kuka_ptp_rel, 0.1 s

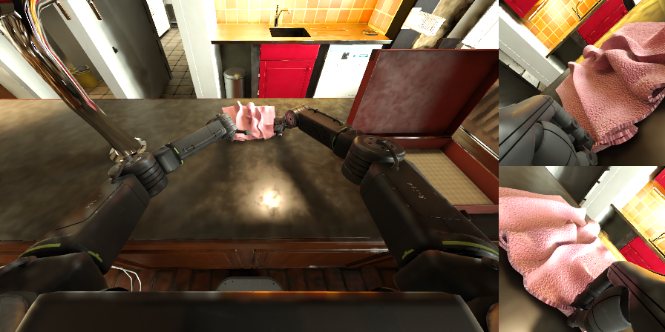R joints 75 16 -89 40 76 -36 10, 732 -129 14, 7 3 -100, 95 31 8, 0, tips 13 33 105, 18 43 106, 3 41 104, -10 38 102, -23 40 92. L joints 65 14 -73 59 26 -58 60, 704 82 14, 15 1 -99, -99 -9 -15, 0, tips 13 -27 103, 18 -39 105, 3 -38 105, -10 -38 102, -23 -40 92. Torso joints 833. Base. Head 0 52. Camera 126 0 536, 62 0 -79, 0 -100 0

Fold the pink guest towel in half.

R: PTP_REL {A1 0.58, A2 1.28, A3 -0.59, A4 2.53, A5 -1.52, A6 -0.21, A7 2.91}
L: PTP_REL {A1 0.28, A2 0.57, A3 0.19, A4 1.22, A5 0.25, A6 -0.87, A7 -0.07}
